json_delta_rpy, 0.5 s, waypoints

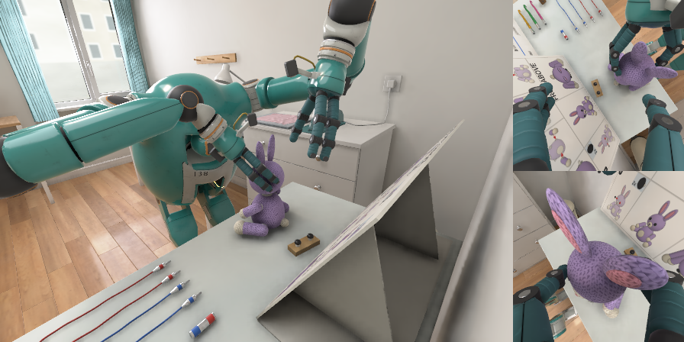R 444 -12 137, 31 59 -75, 90 -44 2, 77, tips 0 -50 145, 12 42 146, -12 46 146. L 548 6 235, -9 -34 -94, -87 49 -9, 126, tips 0 74 146, 12 -73 147, -12 -73 146. Base. Camera 855 -341 380, -74 54 -40, 61 79 -5

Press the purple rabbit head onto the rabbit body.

{"right": {"position": {"x": 0.1, "y": 0.1, "z": -15.6}, "grip": 0.49, "thumb": {"thumb_x": 0.0, "thumb_y": 28.3, "thumb_z": -2.9}, "index": {"index_x": 0.0, "index_y": -21.8, "index_z": -3.0}, "middle": {"middle_x": 0.0, "middle_y": -24.0, "middle_z": -2.2}}, "left": {"position": {"x": -0.1, "y": -0.1, "z": 0.0}, "thumb": {"thumb_x": 0.0, "thumb_y": -0.2, "thumb_z": -0.1}, "index": {"index_x": 0.0, "index_y": 0.1, "index_z": 0.1}, "middle": {"middle_x": 0.0, "middle_y": 0.1, "middle_z": 0.1}}}
